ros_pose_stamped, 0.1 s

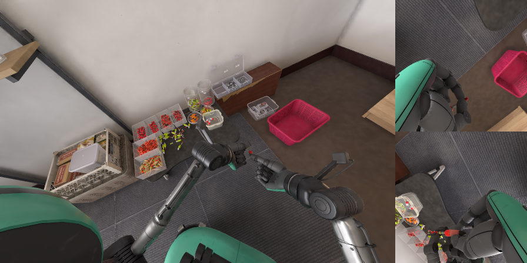R 495 24 243, 41 90 -15, 6 -19 -98, 0, tips 15 37 124, 16 57 125, 6 45 63, -10 43 56, -22 41 51. L 535 48 238, 67 -68 -30, 11 -32 94, 0, tips 18 -38 107, 19 -52 108, 7 -45 63, -10 -43 56, -22 -42 51. Camera 295 39 712, 44 38 -82, 37 -90 -22
right_pose: {position: {x: 0.4950, y: 0.0237, z: 0.2428}, orientation: {x: -0.750, y: 0.111, z: -0.183, w: 0.625}}
right_gripper: {position: 0.0000}
right_thumb: {thumb_x: 0.0150, thumb_y: 0.0372, thumb_z: 0.1243}
right_index: {index_x: 0.0162, index_y: 0.0569, index_z: 0.1250}
right_middle: {middle_x: 0.0064, middle_y: 0.0454, middle_z: 0.0627}
right_ring: {ring_x: -0.0097, ring_y: 0.0431, ring_z: 0.0562}
right_little: {little_x: -0.0217, little_y: 0.0414, little_z: 0.0510}
left_pose: {position: {x: 0.5350, y: 0.0482, z: 0.2378}, orientation: {x: 0.767, y: 0.251, z: 0.265, w: 0.527}}
left_gripper: {position: 0.0000}
left_thumb: {thumb_x: 0.0184, thumb_y: -0.0381, thumb_z: 0.1066}
left_index: {index_x: 0.0194, index_y: -0.0516, index_z: 0.1080}
left_middle: {middle_x: 0.0068, middle_y: -0.0449, middle_z: 0.0629}
left_ring: {ring_x: -0.0098, ring_y: -0.0432, ring_z: 0.0556}
left_little: {little_x: -0.0220, little_y: -0.0421, little_z: 0.0506}

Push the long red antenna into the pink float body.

right_pose: {position: {x: 0.4959, y: 0.0245, z: 0.2431}, orientation: {x: -0.750, y: 0.111, z: -0.184, w: 0.626}}
right_gripper: {position: 0.0001}
right_thumb: {thumb_x: 0.0171, thumb_y: 0.0476, thumb_z: 0.1212}
right_index: {index_x: 0.0178, index_y: 0.0470, index_z: 0.1217}
right_middle: {middle_x: 0.0064, middle_y: 0.0455, middle_z: 0.0626}
right_ring: {ring_x: -0.0099, ring_y: 0.0425, ring_z: 0.0559}
right_little: {little_x: -0.0214, little_y: 0.0414, little_z: 0.0509}
left_pose: {position: {x: 0.5328, y: 0.0462, z: 0.2377}, orientation: {x: 0.768, y: 0.251, z: 0.265, w: 0.527}}
left_gripper: {position: 0.0006}
left_thumb: {thumb_x: 0.0174, thumb_y: -0.0480, thumb_z: 0.1012}
left_index: {index_x: 0.0211, index_y: -0.0417, index_z: 0.1007}
left_middle: {middle_x: 0.0068, middle_y: -0.0450, middle_z: 0.0629}
left_ring: {ring_x: -0.0099, ring_y: -0.0435, ring_z: 0.0555}
left_little: {little_x: -0.0212, little_y: -0.0413, little_z: 0.0512}
